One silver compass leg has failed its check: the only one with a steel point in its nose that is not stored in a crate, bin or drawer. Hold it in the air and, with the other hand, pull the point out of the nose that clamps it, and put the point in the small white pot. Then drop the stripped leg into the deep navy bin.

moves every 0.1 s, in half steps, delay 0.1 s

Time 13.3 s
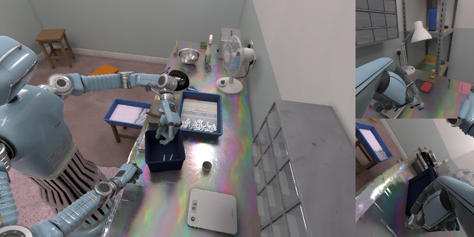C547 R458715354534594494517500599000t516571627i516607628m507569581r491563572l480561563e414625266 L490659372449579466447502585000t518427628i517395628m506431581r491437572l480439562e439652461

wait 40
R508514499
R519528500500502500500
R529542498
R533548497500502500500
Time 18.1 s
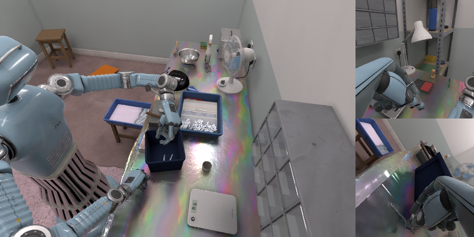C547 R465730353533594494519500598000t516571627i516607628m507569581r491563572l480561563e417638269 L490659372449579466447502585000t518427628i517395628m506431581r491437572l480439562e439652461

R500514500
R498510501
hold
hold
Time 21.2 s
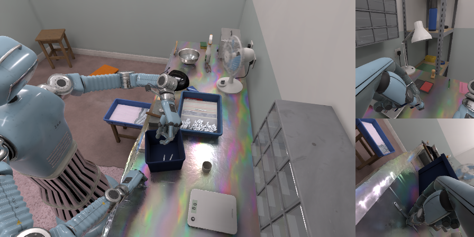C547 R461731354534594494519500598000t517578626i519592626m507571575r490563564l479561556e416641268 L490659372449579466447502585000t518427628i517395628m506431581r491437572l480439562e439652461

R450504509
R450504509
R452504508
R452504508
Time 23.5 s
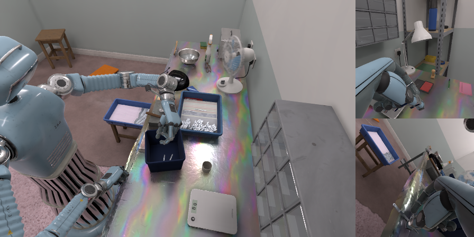C547 R439730358533594494518500598003t516570627i516608627m507570580r491563571l479560563e408645262 L490659372449579466447502585000t518427628i517395628m506431581r491437572l480439562e439652461

R478504499500494500500t500503499m500498501
R485514499500496500500t500507499
R492518501t499503500
R496512501t499500500i500499500
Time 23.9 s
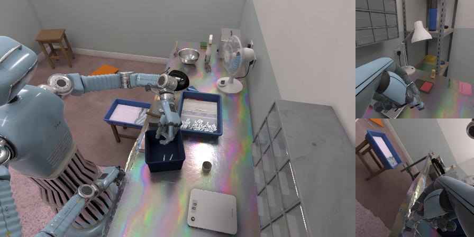C547 R434731358534594495514500599002t518570627i516608627m507570581r491563572l479560563e406646261 L490659372449579466447502585000t518427628i517395628m506431581r491437572l480439562e439652461

R498504501
Rt498498500
R500500500
hold
Rt499505499i500495500
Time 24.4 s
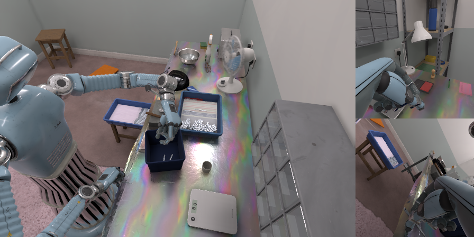C547 R434733358534594495514500599003t517569627i516608627m507569582r491563572l479560563e406647262 L490659372449579466447502585000t518427628i517395628m506431581r491437572l480439562e439652461

hold
Rt499504499
Rt499502499i500495500
hold
Ri500495500m499500500
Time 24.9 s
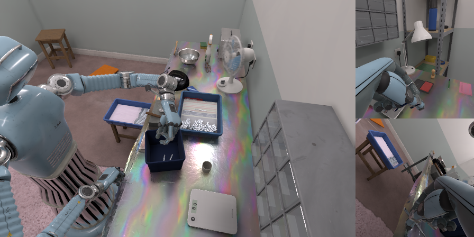C547 R434733358534594495514500599000t518573627i517604627m507569582r491563572l479560563e406647262 L490659372449579466447502585000t518427628i517395628m506431581r491437572l480439562e439652461

Rt499504500i501495500
Ri501495500
Rt499505500i501495500
Rt499499499i500495500
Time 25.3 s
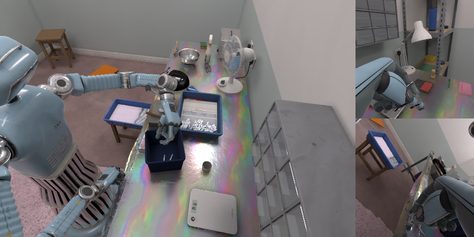C547 R434733358534594495514500599000t518576627i518601628m506569581r491563572l479560563e406647262 L490659372449579466447502585000t518427628i517395628m506431581r491437572l480439562e439652461

Rt499507498i501495500
Ri500494500
Rt498499500
Rt499493501i500496498m501500500r500500499l501500499
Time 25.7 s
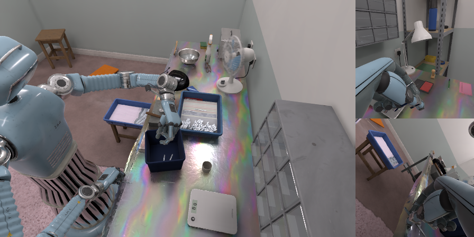C547 R434733358534594495514500599000t518579626i518599628m506569581r491563572l479560563e406647262 L490659372449579466447502585000t518427628i517395628m506431581r491437572l480439562e439652461

Rt499497500i501493497m501499496r500500497l501500497
Rt499503499i501491496m501499496r500499496l501500496
Ri501493498m501499496r499500496
Rt499508496i501491499m501499496r499500496l501500496
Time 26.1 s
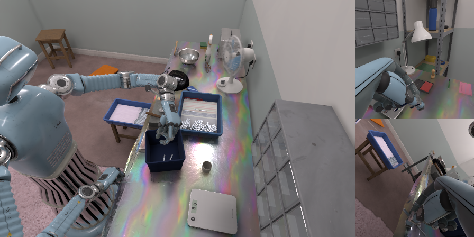C547 R434733358534594495514500599000t518575627i519595626m506567580r491562569l480560561e406647262 L490659372449579466447502585000t518427628i517395628m506431581r491437572l480439562e439652461

Rr499500496
Rr500500496l501500497
Ri501490497m501499496r500500496l501500497
Rr500500496l500500497
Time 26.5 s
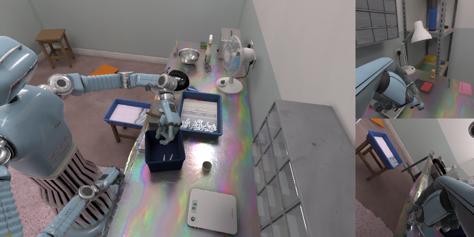C547 R434733358534594495514500599000t519577626i518595628m506566580r491562565l479560557e406647262 L490659372449579466447502585000t518427628i517395628m506431581r491437572l480439562e439652461

Rm501499496r499500496l500500497
hold
Rr499501498l500501497
hold
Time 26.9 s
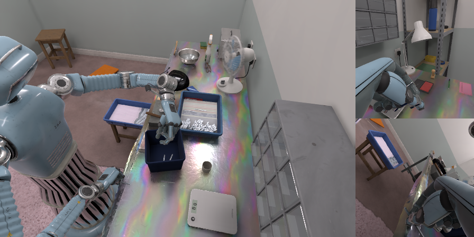C547 R434733358534594495514500599000t519577626i518594627m506565580r490562560l478561553e406647262 L490659372449579466447502585000t518427628i517395628m506431581r491437572l480439562e439652461

hold
Rm501499496r500502499l501501499
hold
hold
Rt498507497r499502499
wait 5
R500496500
R504476499 L499500496
R512456492 L496502493
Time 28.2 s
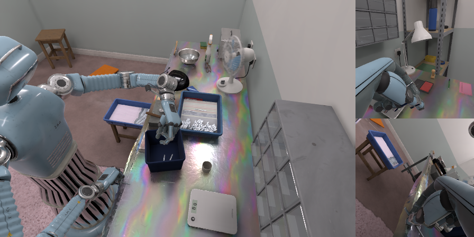C547 R434733358534594495514500599000t519576626i518594627m506565580r490565557l478563551e406647262 L490659372449579466447502585000t518427628i517395628m506431581r491437572l480439562e439652461

R529446475 L494502489
R546444461499498498500 L495504487
R551446457501492489500 L495504485
R547450465501488478500 L495504485
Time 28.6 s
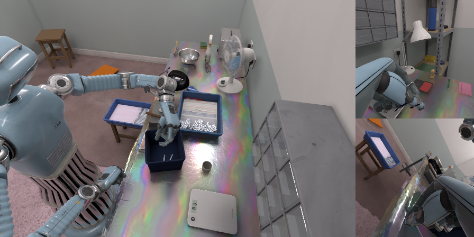C547 R440722353534594495513500599000t519577626i518594627m506565580r490565557l478563551e406634259 L489660370449579466447502585000t518427628i517395628m506431581r491437572l480439562e439653461

R536456475499486473500 L494502487
R526462485500484470500 L494502487
R520468491502482470500 L495504487
R518470492502482470500 L495504485
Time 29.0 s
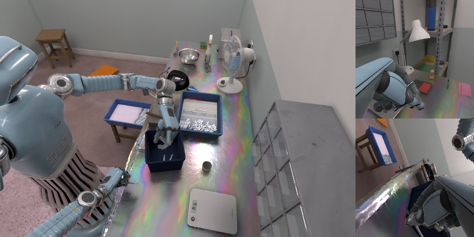C547 R449712347552586501502498600000t519577626i518594627m506565580r490565557l478563551e399629256 L488661366449579466447502585000t518427628i517395628m506431581r491437572l480439562e440654460

R518470490500482468500 L495504485
R518470490500484468500 L494504487
R518470492502484470500 L494504487
R518470492502482470500 L494504487
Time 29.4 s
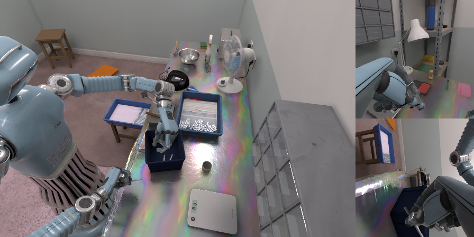C547 R454704346570571509488499599000t519577626i518594627m506565580r490565557l478563551e392632252 L487662363449579466447502585000t518427628i517395628m506431581r491437572l480439562e440654459

R520472491500482470500t497507497 L495502487
R520472491500484470500 L495502487
R520470491502484468500 L495504487
R520470491502482468500 L495504487
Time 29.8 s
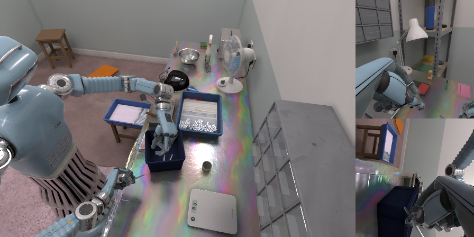C547 R459697344582554520475503597000t519577626i518594627m506565580r490565557l478563551e387638250 L486663360449579466447502585000t518427628i517395628m506431581r491437572l480439562e441655457

R520472491502482470500 L493504486
R520472491500484470500 L493504486
R519476493500486475500 L494504487
R513482495502490480500 L495502487
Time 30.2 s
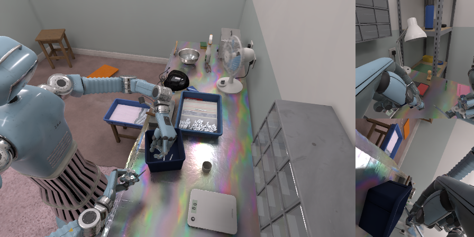C547 R464690342589533532463510592000t519577626i518594627m506565580r490565557l478563551e385643250 L484664357449579466447502585000t518427628i517395628m506431581r491437572l480439562e441656456

R508490497501494489500 L495504487
R502496499 L495504487
L494504487
L494504487
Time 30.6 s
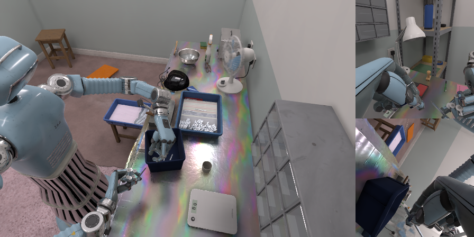C547 R466687342589525537459513590000t519577626i518594627m506565580r490565557l478563551e385645251 L483665354449579466447502585000t518427628i517395628m506431581r491437572l480439562e442656455

L496502489
L497502491
hold
hold
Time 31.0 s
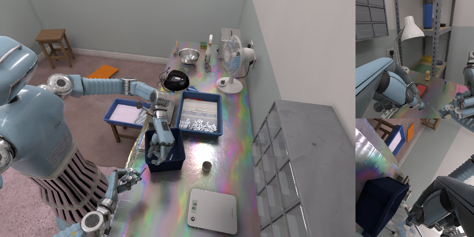C547 R466687342590525537459513590000t519577626i518594627m506565580r490565557l478563551e385645251 L483666352449579466447502585000t518427628i517395628m506431581r491437572l480439562e442657454

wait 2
Rt496506498i502490497
hold
L497500499
L496506493503502501500
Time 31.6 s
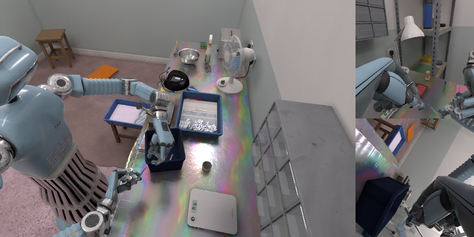C547 R466687342590525537459513590000t518576626i518593627m506565580r490565557l478563551e385645251 L483666352449579466447502585000t518427628i517395628m506431581r491437572l480439562e442657454

L494512487505506502500
L490516484508508504500
L488520483510506503500
L487520486507504502500
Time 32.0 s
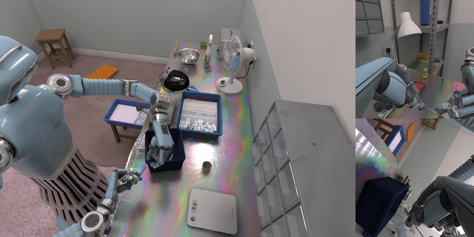C547 R466687342590525537459513590000t518576626i519593627m506565580r490565557l478563551e385645251 L481668349446579471451498587000t518427628i517395628m506431581r491437572l480439562e444657451

L486518490e501498497
L489514493
L493508498500500500500
L496508499
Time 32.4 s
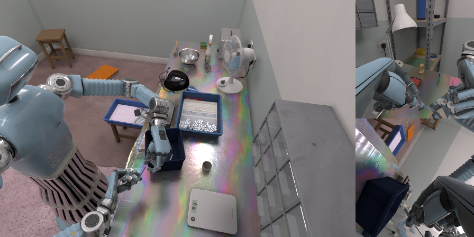C547 R466687342590525537459513590000t518576626i519593627m506565580r490565557l478563551e385645251 L478672347445580474452495588000t518427628i517395628m506431581r491437572l480439562e444657450

L496506499
hold
hold
hold
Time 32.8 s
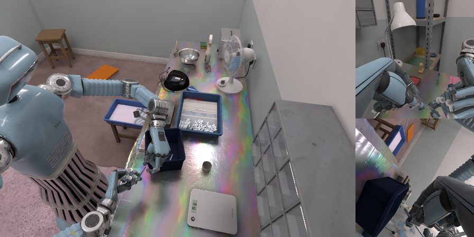C547 R466687342590525537459513590000t518576626i519593627m506565580r490565557l478563551e385645251 L478673347445579475452495588000t518427628i517395628m506431581r491437572l480439562e444658450

hold
hold
Rt497508496i501491497
hold
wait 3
